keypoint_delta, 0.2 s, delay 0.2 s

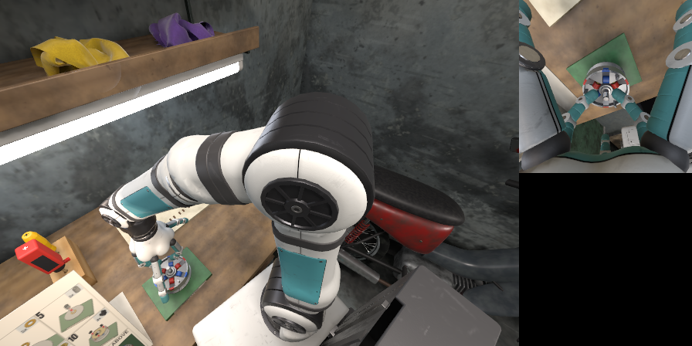R -274 603 250, 0 100 0, 82 0 -57, 154, tips 0 -119 127, 111 -37 129, 11 15 146, -69 95 129, -20 -5 146. Base. Camera 730, 0 71 70, 100 0 0

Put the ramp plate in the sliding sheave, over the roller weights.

R500496501497500502504499497t500500500i500501500m500501500r500500500l500499500 B500500500
